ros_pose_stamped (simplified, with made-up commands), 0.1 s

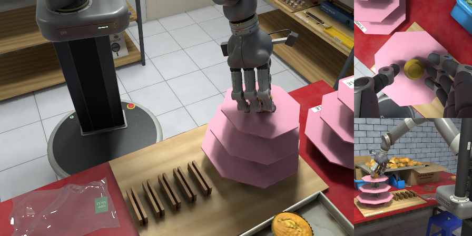R 612 438 261, 28 29 -92, 78 -63 3, 57, tips 0 -41 176, 30 39 178, 0 40 178, -30 39 177. Camera 1103 87 789, -65 18 -74, 26 97 0
pose: {position: {x: 0.6118, y: 0.4380, z: 0.2610}, orientation: {x: -0.882, y: -0.424, z: -0.191, w: 0.073}}
gripper: {position: 0.0572}
thumb: {thumb_x: 0.0000, thumb_y: -0.0409, thumb_z: 0.1756}
index: {index_x: 0.0303, index_y: 0.0391, index_z: 0.1777}
middle: {middle_x: 0.0000, middle_y: 0.0396, middle_z: 0.1780}
ring: {ring_x: -0.0303, ring_y: 0.0388, ring_z: 0.1775}

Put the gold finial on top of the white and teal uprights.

pose: {position: {x: 0.6098, y: 0.4363, z: 0.2709}, orientation: {x: -0.882, y: -0.424, z: -0.191, w: 0.073}}
gripper: {position: 0.0700}
thumb: {thumb_x: 0.0000, thumb_y: -0.0480, thumb_z: 0.1756}
index: {index_x: 0.0303, index_y: 0.0458, index_z: 0.1778}
middle: {middle_x: 0.0000, middle_y: 0.0459, middle_z: 0.1780}
ring: {ring_x: -0.0303, ring_y: 0.0455, ring_z: 0.1775}
